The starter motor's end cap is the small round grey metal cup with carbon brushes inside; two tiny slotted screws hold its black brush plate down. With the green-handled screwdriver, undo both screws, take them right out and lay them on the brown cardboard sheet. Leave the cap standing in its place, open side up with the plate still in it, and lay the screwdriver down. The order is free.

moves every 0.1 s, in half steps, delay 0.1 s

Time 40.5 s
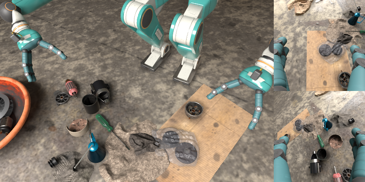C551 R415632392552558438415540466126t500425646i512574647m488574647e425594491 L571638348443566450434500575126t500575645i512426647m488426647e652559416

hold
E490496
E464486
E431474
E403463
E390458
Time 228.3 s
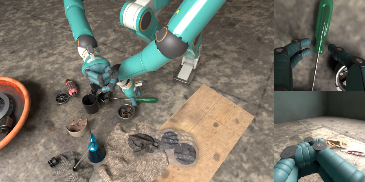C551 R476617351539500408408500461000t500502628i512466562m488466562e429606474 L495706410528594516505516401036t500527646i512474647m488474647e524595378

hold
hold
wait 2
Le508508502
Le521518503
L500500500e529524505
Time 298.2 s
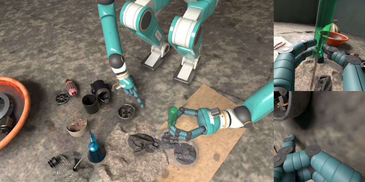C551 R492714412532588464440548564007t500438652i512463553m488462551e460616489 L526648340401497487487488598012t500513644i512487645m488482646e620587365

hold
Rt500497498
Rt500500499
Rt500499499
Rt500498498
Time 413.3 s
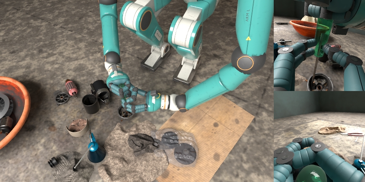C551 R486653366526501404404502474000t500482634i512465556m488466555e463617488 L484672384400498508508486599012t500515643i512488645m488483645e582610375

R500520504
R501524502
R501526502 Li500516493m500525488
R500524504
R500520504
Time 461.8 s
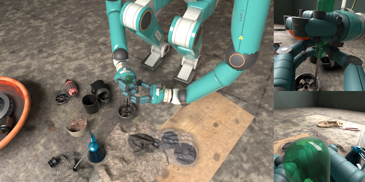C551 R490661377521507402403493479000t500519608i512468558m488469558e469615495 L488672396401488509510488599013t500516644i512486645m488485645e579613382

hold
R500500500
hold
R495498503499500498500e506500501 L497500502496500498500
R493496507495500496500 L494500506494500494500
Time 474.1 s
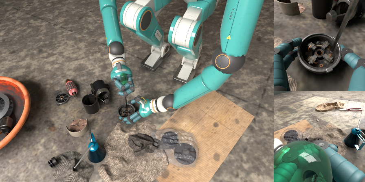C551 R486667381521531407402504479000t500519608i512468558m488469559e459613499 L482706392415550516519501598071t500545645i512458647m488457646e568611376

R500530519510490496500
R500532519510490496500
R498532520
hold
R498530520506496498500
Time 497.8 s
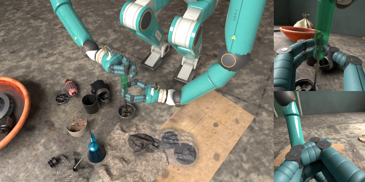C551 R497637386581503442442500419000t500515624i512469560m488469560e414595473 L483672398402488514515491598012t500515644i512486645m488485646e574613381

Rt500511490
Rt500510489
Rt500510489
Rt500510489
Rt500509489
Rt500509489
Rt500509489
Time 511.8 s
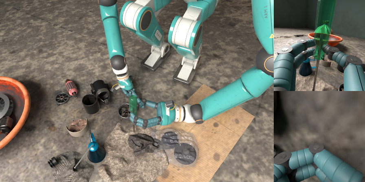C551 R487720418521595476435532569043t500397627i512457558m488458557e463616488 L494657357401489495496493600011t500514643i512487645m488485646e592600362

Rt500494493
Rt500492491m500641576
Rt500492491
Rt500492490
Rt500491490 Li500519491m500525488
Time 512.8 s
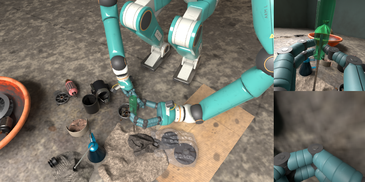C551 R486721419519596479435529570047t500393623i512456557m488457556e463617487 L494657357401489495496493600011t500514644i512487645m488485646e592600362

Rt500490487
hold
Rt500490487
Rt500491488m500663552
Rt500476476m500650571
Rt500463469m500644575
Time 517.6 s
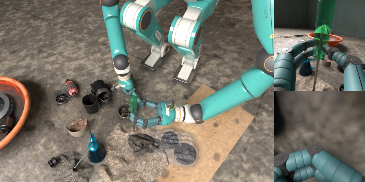C551 R485718420510599487433516572046t500392622i512455556m488456555e465617487 L494657357401489495496493600011t500514644i512487645m488485646e592601362

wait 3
Rt500490486
R492522517t500490486
hold
hold
Rt500490486
hold
hold
Rt500489485
Rt500489486
hold
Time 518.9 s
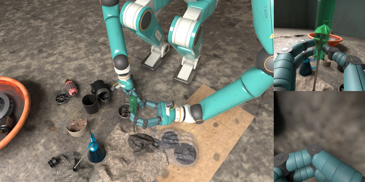C551 R485718420510599487433516572047t500392621i512455556m488456555e465617487 L494657357401489495496493600011t500514644i512487645m488485646e592601362

hold
Rt500491488m500642577
hold
hold
hold
hold
hold
Rt500491488
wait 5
Rt500491488
Rt500491488
Rt500501500i500632585m500631585
Rt500507505i500573596m500572596
Ri500523571m500522570
Rt500507504i500500526m500500525
Rt500506503i500499518m500499518
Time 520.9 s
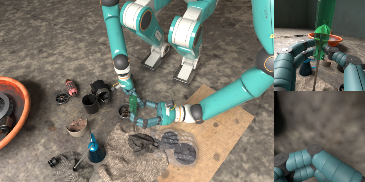C551 R485718420511599487433517572044t500394623i512455556m488456555e465617487 L494657357401489495496493600011t500514644i512487645m488485646e592601362

Rt500506503
hold
Rt500505502i500498518m500498518
Rt500505502
Rt500505502
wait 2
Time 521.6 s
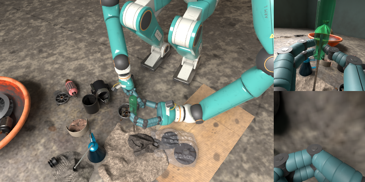C551 R486718419511598486433517572042t500397625i512456555m488457555e465617487 L494657357401489495496493600011t500514644i512487645m488485646e592601362

R487522520515500512500t500505502 Lt500477489m500525487
R491514515510500508500
R495502508506500506500
R498488501504500502500
R501464497503500501500
R502444499
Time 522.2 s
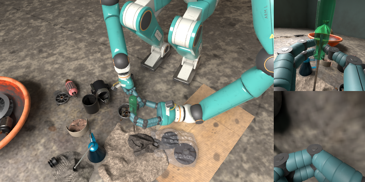C551 R485715419512598485433519571035t500405629i512456556m488457555e465616490 L494657357401489495496493600011t500515644i512487645m488486645e592601362

R503436501i500498518e495492529
R502438499e491494523
R502452499e494496516
R500468500e498496511
R500484500e499498506
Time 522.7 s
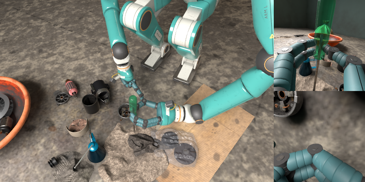C551 R486699419511598486433518572034t500406630i512456556m488458555e463615495 L494657357401489495496493600011t500515644i512487645m488486645e592600362

hold
R500500500
hold
Rt500504505i500500514m500499515
Rt500511511i500498518m500498518
Rt500523514
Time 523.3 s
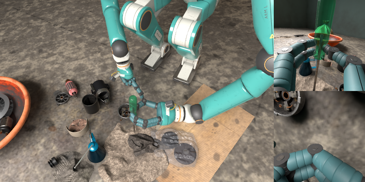C551 R486699419511598486433518572030t500411636i512458557m488459557e463615496 L494657357401489495496493600011t500515644i512487645m488486645e592601362

Rt500510506i500498517m500498517
Rt500516507i500498517m500498517
Rt500524508i500498517m500498517
Rt500521507i500498517m500498517
Rt500514504i500499517m500498517
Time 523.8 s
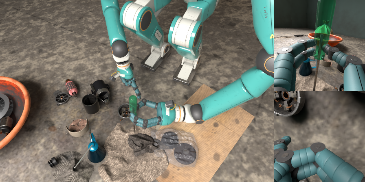C551 R486699419511598486433518572002t500442650i512461560m488462560e463615496 L494657357401489495496493600011t500515644i512487645m488486645e592601362

Rt500507501i500499517m500498517
Ri500499517m500499517
Rt500502500i500499517
Rt500502500
Ri500499517m500499517
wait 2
Rt500499500i500499517
hold
Rt500498500
hold
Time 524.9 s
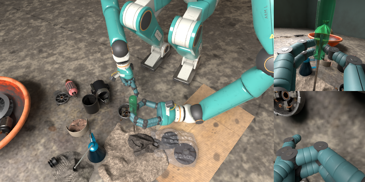C551 R486699419511598486433518572000t500448652i512463562m488464561e463615496 L494657357401489495496493600011t500515644i512487645m488486645e592601362

Rt500498500
Rt500498500
Rt500497500
Ri500499517
Ri500499513m500499513
Rt500508502i500497529m500496528
Rt500537503i500499553m500498552
Rt500565494i500519580m500525585
Rt500581477i500543589m500547592
Rt500565475i500553573m500549572
Rt500559474i500560566
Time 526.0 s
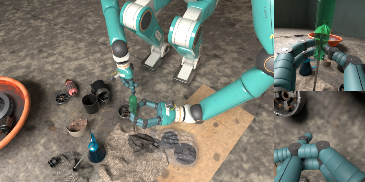C551 R486699419511598486433518572000t500481655i512449591m488449591e463615496 L494657357401489495496493600011t500515644i512487645m488486645e592601362

Rt500554474i500561565m500554562
Rt500550475i500563564m500555561
Rt500547476
Rt500544476i500566561
Rt500532479i500566551m500553540
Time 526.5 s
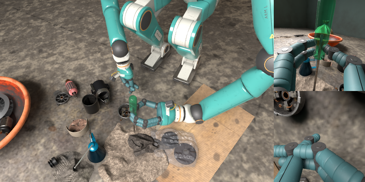C551 R486699419511598486433518572000t500515643i512457627m488460627e463615496 L494657357401489495496493600011t500515644i512487645m488486645e592601362

Rt500517486i500545521m500540522
Rt500514488i500544519m500536519
Rt500512490i500542518
Rm500533515
Rt500512491i500541517
Ri500541516m500533514
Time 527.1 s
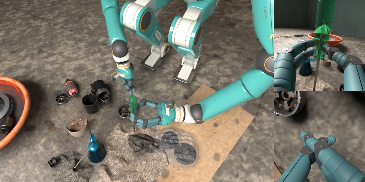C551 R486699419511598486433518572000t500524639i512473641m488476643e463615496 L494657357401489495496493600011t500515644i512487645m488486645e592601362

Ri500537515
Rt500512491
Ri500539516m500530512
Rt500512491i500535514
Rt500512491i500538515m500529511
Rt500512491i500535514m500532511
Rt500512491i500538514m500532511
Rt500513491i500535513m500531510
Rt500513492i500537513m500532510
Ri500534512m500528509
Rt500518487
Rt500519487i500534513m500532511
Rt500516489i500529513m500534514
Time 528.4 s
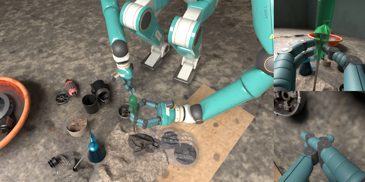C551 R486699419511598486433518572000t500523641i512471638m488473639e463615496 L494657357401489495496493600011t500515644i512487645m488486645e592601362

Ri500529514
Ri500528514m500532514 Lt500476488i500518492
Rm500532515
hold
hold
hold
hold
hold
hold
hold
Rm500532515
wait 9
Ri500528515
hold
hold
Ri500528514
hold
hold
Rt500499500i500509503m500511503
Rt500478509
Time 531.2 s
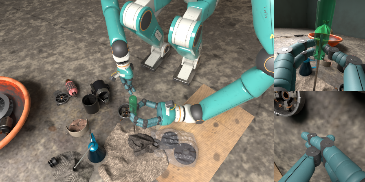C551 R486699419511598486433518572000t500523642i512473639m488477641e463615496 L494657357401489495496493600011t500514644i512487645m488486645e592601362

Rt500478509i500509503m500510503
Rt500475509i500509504m500510503
Rt500473510i500509504m500510503
Rt500472510i500509504m500510503
Rt500471510i500509504m500509503
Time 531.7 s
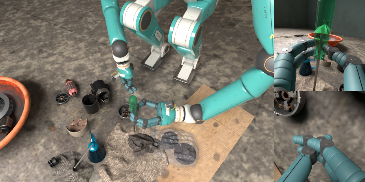C551 R486699419511598486433518572000t500517644i512461622m488464623e463615496 L494657357401489495496493600011t500514644i512487645m488486645e592601362

Ri500509504m500509503
Rt500470510i500509504m500509503
Ri500509504m500509503
Ri500509504m500509503
Rt500470511i500509504m500509503
Ri500509504m500509503
Ri500509504m500509503
Rt500470512i500509504m500509503
Rt500470512i500509504m500509503
Ri500509503m500509503
Ri500509503m500509503
Rt500470511i500509503m500509503
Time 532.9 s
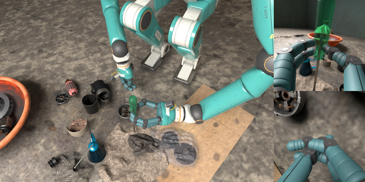C551 R486699419511598486433518572000t500523640i512463603m488467607e463615496 L494657357401489495496493600011t500514644i512487645m488486645e592601362

Rt500470511i500509503m500509503
Rt500470512i500509503m500509503
Rt500470513i500508503m500509503
Rt500471513i500508503m500509503
Rt500469513i500508503m500509502
Rt500471512i500508503
Ri500508503m500509502
Rt500471512i500508503
Ri500508503m500508502
Rt500471513i500508503m500508502
Ri500508503m500508501
Ri500508503
Rt500472513i500508503m500507501
Ri500508503m500507500
Rt500473512i500508502
Ri500508502m500506500
Rt500474512i500508502m500506500
Ri500508503m500506500
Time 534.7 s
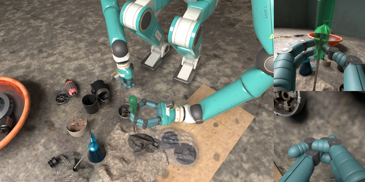C551 R486699419511598486433518572000t500527638i512471594m488473597e463615496 L494657357401489495496493600011t500514644i512487645m488486645e592601362

Rm500506499
hold
Rt500474512
hold
Rt500479511i500505503m500503501
Rt500458517i500513519m500512516
Rt500425517i500550549m500548546
Rt500394504i500600549m500599545
Rt500377491i500628528m500627525
Rt500374490i500622511m500622510
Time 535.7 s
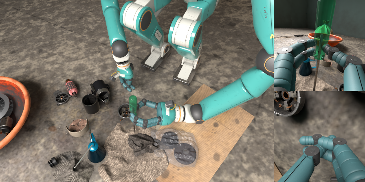C551 R486699419511598486433518572000t500527639i512490641m488491643e463615496 L494657357401489495496493600011t500514644i512487645m488486645e592601362

Ri500615497m500615496
Rt500381482i500591477m500578478
Rt500454474i500529482m500525483
Rt500489491i500512491m500511491
Rt500495495
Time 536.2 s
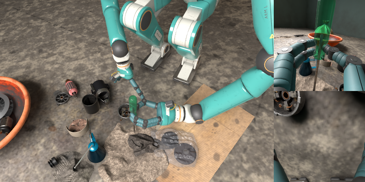C551 R486699419511598486433518572126t500399629i512603628m488602630e463615496 L494657357401489495496493600011t500514644i512487645m488486645e592601362

Rt500498497
Ri500500499
Rt500500499i500499501m500501499
hold
Ri500500499
Rm500499500
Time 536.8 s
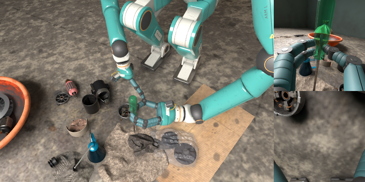C551 R486699419511598486433518572126t500397626i512603629m488604628e463615496 L494657357401489495496493600011t500514644i512487645m488486645e592601362

Rt500501499i500500499
Ri500501498m500499500
Ri500501498
Ri500501498
Ri500501498
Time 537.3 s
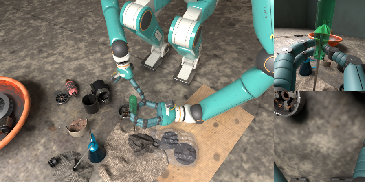C551 R486699419511598486433518572126t500399626i512596634m488602629e463615496 L494657357401489495496493600011t500514644i512487645m488486645e592601362

Rt500499500i500501498m500500501
Rt500504505i500499500m500495505
Rt500514512i500490505m500484511
Rt500521516i500488507m500479514
Rt500519513i500488506m500479512
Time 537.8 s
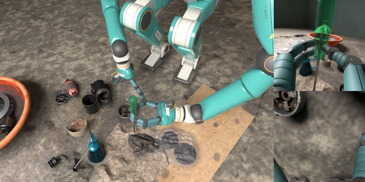C551 R486699419511598486433518572126t500407634i512588641m488592637e463615496 L494657357401489495496493600011t500514644i512487645m488486645e592601362

Rt500515509i500489505m500485508
Rt500508504
hold
hold
R497488499498498501500t500506500i500492500m500493500
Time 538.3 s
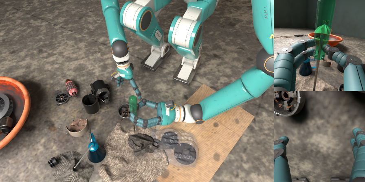C551 R486699419511598486433518572126t500426645i512575646m488574647e463615496 L494657357401489495496493600011t500514644i512487645m488486645e592601362

R496474498501496502500t500512500i500487500m500488500
R492452498502492503500t500511500i500489500m500489500
R488432496502488503500t500509500i500489500m500489500e475494506
R486420497502486503500t500507500i500489500m500489500e469494503
R487414494502484503500t500505500i500489500m500489500e471496495
